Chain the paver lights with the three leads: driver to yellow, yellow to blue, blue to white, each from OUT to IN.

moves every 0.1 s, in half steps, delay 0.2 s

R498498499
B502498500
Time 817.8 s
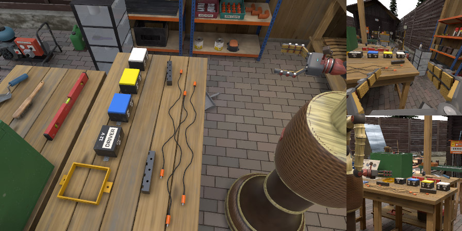C553 R618656451412514546543482588132e682543426

B508495500
B516489500
B524484500
B532479500
B538475500
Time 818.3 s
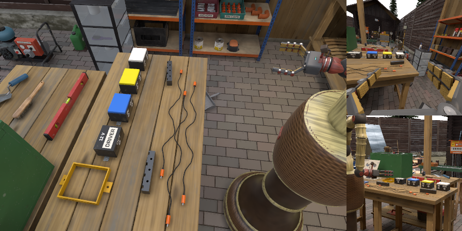C553 R616656454412514546543482588132e680543429

B543471500
R499498497 B547469500
B549468500
B548468500
B546469500
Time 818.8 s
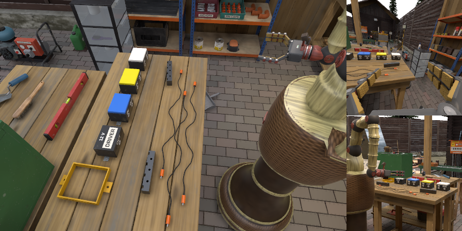C553 R605656477412514546543482589132e670543449

B544471501
B539475500
B533479501
B525483500
B517488500
